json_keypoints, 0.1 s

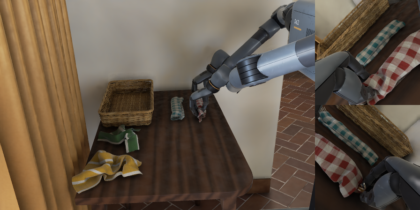R 404 -477 19, 1 0 -100, 100 -1 1, 4, tips 17 36 123, 24 57 125, 6 56 124, -13 51 121. L 443 -271 23, 1 -1 -100, -96 29 -1, 0, tips 16 -35 123, 24 -52 125, 6 -51 126, -13 -48 121. Base. Camera 647 1064 648, -1 -92 -40, -100 3 -4
{"right": {"points": [403.4, -477.5, 138.7, 392.0, -477.2, 18.7, 416.1, -477.4, 18.8], "thumb": [16.7, 35.9, 123.3], "index": [24.4, 57.1, 124.8], "middle": [5.6, 55.9, 124.3], "ring": [-13.0, 51.3, 120.9]}, "left": {"points": [442.1, -270.2, 142.6, 433.6, -268.1, 22.5, 452.8, -273.9, 22.8], "thumb": [16.2, -35.4, 123.3], "index": [23.9, -52.4, 124.9], "middle": [5.6, -50.9, 125.5], "ring": [-12.6, -47.9, 120.9]}, "base": [0.0, 0.0, 0.000]}

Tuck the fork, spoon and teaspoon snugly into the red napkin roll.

{"right": {"points": [403.6, -481.4, 140.2, 391.7, -481.1, 20.1, 416.6, -481.3, 20.2], "thumb": [16.5, 36.0, 122.6], "index": [24.4, 58.4, 124.7], "middle": [5.6, 57.9, 124.3], "ring": [-13.5, 55.8, 120.9]}, "left": {"points": [442.0, -266.5, 140.4, 433.6, -264.5, 20.3, 452.8, -270.3, 20.5], "thumb": [18.2, -46.3, 120.2], "index": [23.0, -45.5, 122.5], "middle": [5.6, -46.6, 123.1], "ring": [-12.7, -47.8, 120.9]}}
